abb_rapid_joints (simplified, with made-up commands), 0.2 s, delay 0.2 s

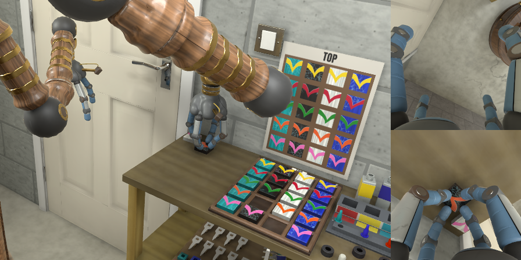R joints 24 60 -90 78 60 -84 -41, 717 -46 831, 0 0 -100, -12 99 0, 31, tips 0 -26 178, 27 -1 179, 0 25 179, -27 -1 179. L joints -40 24 79 113 -26 -116 41, 519 435 853, 0 0 -100, 0 -100 0, 195, tips 0 110 179, 110 0 179, 0 -110 179, -110 0 179. Torso joints 422. Base. Camera -280 -710 1461, 73 52 -44, 61 -78 10
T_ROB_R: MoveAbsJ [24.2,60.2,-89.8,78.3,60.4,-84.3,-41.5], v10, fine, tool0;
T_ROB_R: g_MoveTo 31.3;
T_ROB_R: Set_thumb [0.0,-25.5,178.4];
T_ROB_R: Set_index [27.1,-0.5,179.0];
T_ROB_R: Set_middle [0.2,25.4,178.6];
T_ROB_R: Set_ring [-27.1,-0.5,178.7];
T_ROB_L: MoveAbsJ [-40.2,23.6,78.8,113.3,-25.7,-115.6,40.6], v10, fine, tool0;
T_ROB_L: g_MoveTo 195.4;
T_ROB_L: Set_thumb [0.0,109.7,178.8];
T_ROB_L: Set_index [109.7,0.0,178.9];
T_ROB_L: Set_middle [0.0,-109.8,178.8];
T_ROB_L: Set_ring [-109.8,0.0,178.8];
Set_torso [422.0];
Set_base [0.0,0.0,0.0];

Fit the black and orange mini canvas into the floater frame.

T_ROB_R: MoveAbsJ [29.7,60.2,-89.0,85.6,59.9,-88.7,-32.4], v200, fine, tool0;
T_ROB_R: g_MoveTo 16.3;
T_ROB_R: Set_thumb [0.0,-18.9,175.0];
T_ROB_R: Set_index [14.6,-0.4,173.2];
T_ROB_R: Set_middle [0.3,13.2,173.0];
T_ROB_R: Set_ring [-15.0,-0.5,173.7];
T_ROB_L: MoveAbsJ [-40.3,23.5,78.8,113.4,-25.7,-115.7,40.6], v10, fine, tool0;
Set_base [0.1,0.1,0.0];
